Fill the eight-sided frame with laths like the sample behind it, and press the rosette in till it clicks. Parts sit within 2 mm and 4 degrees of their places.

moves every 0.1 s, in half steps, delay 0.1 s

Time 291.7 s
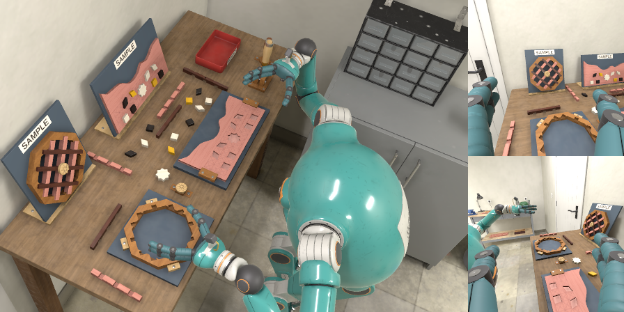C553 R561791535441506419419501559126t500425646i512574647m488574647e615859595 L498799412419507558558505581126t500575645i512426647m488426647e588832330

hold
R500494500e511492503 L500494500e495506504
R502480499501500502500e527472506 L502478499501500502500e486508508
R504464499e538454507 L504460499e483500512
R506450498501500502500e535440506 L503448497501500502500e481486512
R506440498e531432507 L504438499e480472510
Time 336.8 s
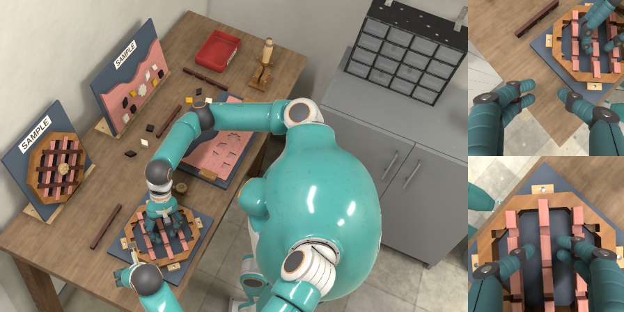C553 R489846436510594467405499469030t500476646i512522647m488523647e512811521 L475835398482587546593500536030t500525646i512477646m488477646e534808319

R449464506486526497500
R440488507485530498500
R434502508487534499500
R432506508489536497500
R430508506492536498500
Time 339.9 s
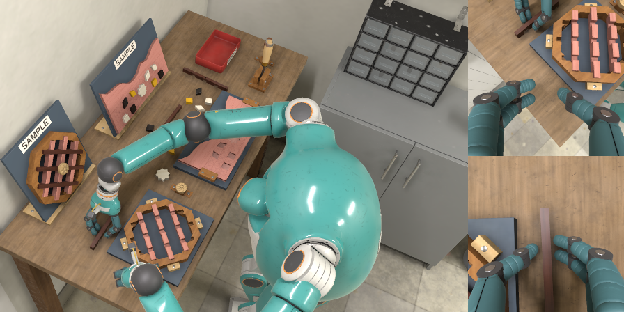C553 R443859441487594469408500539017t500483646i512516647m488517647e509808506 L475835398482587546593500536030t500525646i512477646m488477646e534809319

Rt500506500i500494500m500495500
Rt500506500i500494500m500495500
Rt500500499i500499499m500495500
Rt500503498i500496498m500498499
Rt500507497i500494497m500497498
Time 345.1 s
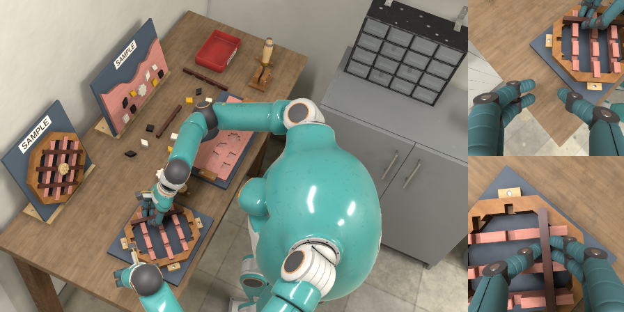C553 R478852451469594490469499595011t500485646i512513646m488514646e516817525 L475835398482587546593500536030t500525646i512477646m488477646e534809319

Rt500492499i500511500m500508500
Rt500494500i500511501
Ri500511501m500503500
Ri500508501m500501500
R500498500
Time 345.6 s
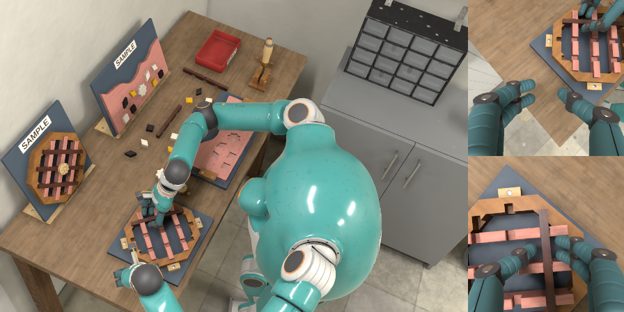C553 R478852451469594490469499595027t500478646i512523646m488522646e516817525 L475835398482587546593500536030t500525646i512477646m488477646e534809319

R500482500
R499462503i500501500
R500448526498494504500i500496500
R502446556497486507500i500495500e513470562
R503464583495480508500e535478594
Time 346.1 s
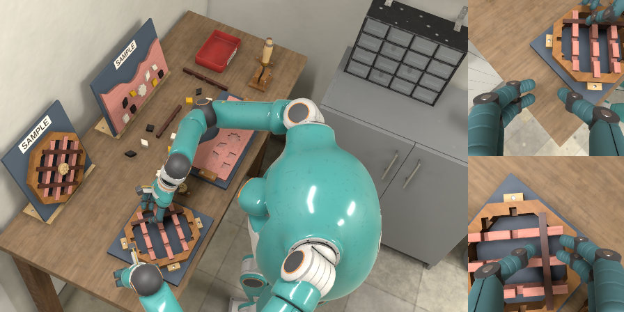C553 R478844455467594488466500594028t500478646i512525647m488522646e517813532 L475835398482587546593500536030t500525646i512477646m488477646e534808319

R505484598494476509500e559490612
R507500604494474509500
R505504606494472509500
R505506606494474506500
R505508606496474505500
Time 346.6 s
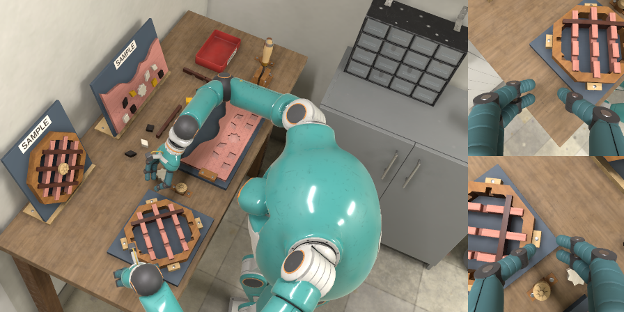C553 R480841484464590474443501582027t500478646i512522647m488522646e537810561 L475835398482587546593500536030t500525646i512477646m488477646e534809319

R505508606498474504500
R505508606499474503500
R505508606501474502500
R504508604502472499500
R502506605503472498500
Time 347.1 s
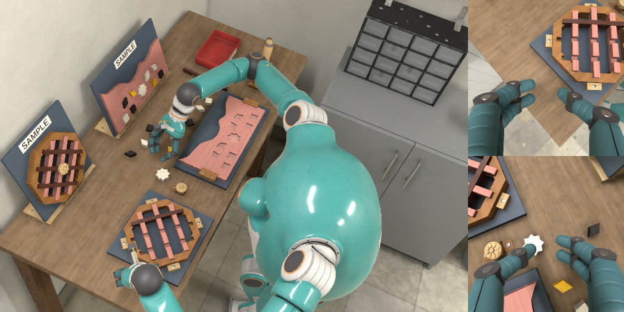C553 R482842513469589465424500565027t500478646i512522647m488522646e559801576 L475835398482587546593500536030t500525646i512477646m488477646e534809319

R502506605503474498500
R504508604505474497500
R506510603506474494500
R504516597506476494500
R503520588505480497500
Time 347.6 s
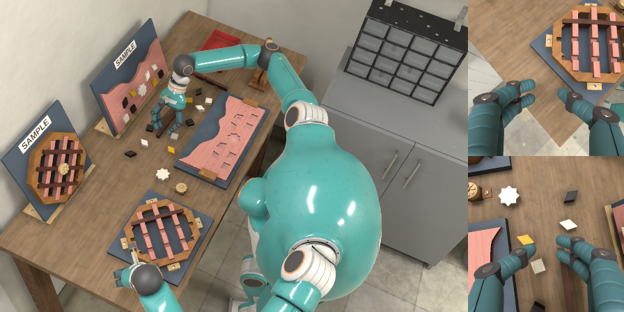C553 R483845541481591463411500546027t500478646i512522647m488522646e566797579 L475835398482587546593500536030t500525646i512477646m488477646e534809319

R503522562
R502522537
R501516516
hold
hold
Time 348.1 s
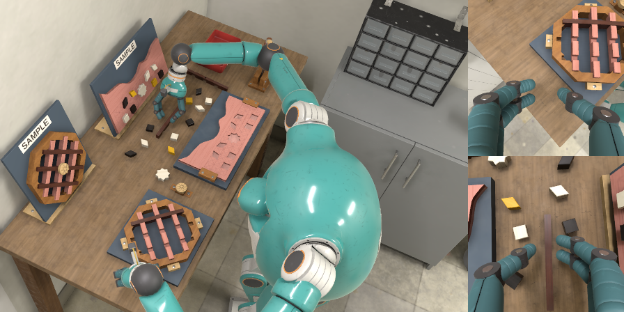C553 R483849551483591463409500542027t500478646i512522647m488522646e567798579 L475835398482587546593500536030t500525646i512477646m488477646e534809319

hold
R496506498505500497500
R495516496511502495500
R495526496513502494500
R495532496510502496500
